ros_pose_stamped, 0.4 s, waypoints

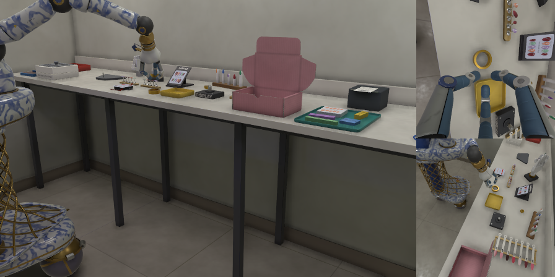R 399 -541 889, 49 7 -87, 54 -81 24, 24, tips 0 -20 147, 17 10 146, -17 10 146. Base. Camera -1263 -1202 1153, 92 23 -30, 24 -97 -1
pose: {position: {x: 0.3992, y: -0.5415, z: 0.8895}, orientation: {x: 0.917, y: 0.307, z: 0.252, w: 0.049}}
gripper: {position: 0.0237}
thumb: {thumb_x: 0.0000, thumb_y: -0.0199, thumb_z: 0.1466}
index: {index_x: 0.0172, index_y: 0.0099, index_z: 0.1465}
middle: {middle_x: -0.0172, middle_y: 0.0096, middle_z: 0.1464}
base: {forward: 0.0000, left: 0.0000, turn_left: 0.000}

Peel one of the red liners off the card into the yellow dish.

pose: {position: {x: 0.4132, y: -0.4797, z: 0.8851}, orientation: {x: 0.852, y: 0.496, z: 0.163, w: 0.029}}
gripper: {position: 0.0240}
thumb: {thumb_x: 0.0000, thumb_y: -0.0200, thumb_z: 0.1466}
index: {index_x: 0.0179, index_y: 0.0100, index_z: 0.1464}
middle: {middle_x: -0.0170, middle_y: 0.0096, middle_z: 0.1464}
